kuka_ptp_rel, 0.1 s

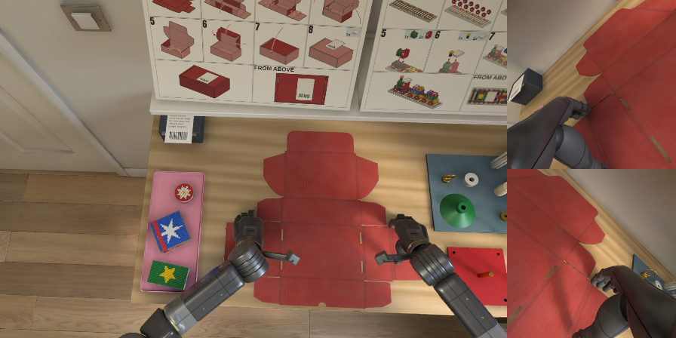R joints 77 16 -72 70 46 -71 41, 635 -47 20, -10 -6 -99, 97 21 -11, 85, tips 15 -3 125, 21 97 125, 4 98 125, -12 98 122, -28 98 106. L joints 65 58 -64 100 47 -73 53, 547 329 20, -11 2 -99, -97 -21 10, 96, tips 15 12 123, 21 -107 124, 4 -108 125, -13 -107 122, -28 -104 102. Torso joints 208. Base. Camera 358 275 1163, 32 9 -94, 25 -97 -1

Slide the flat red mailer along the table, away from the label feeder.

R: PTP_REL {A1 -0.53, A2 1.27, A3 0.06, A4 2.44, A5 -0.32, A6 -0.65, A7 0.91}
R: GRIP(83.9)
R: SET_index({index_x 0.7, index_y -1.2, index_z 1.0})
L: PTP_REL {A1 -0.50, A2 0.47, A3 0.02, A4 1.76, A5 -0.44, A6 -0.54, A7 1.21}
L: SET_middle({middle_x 0.3, middle_y 1.2, middle_z 0.6})
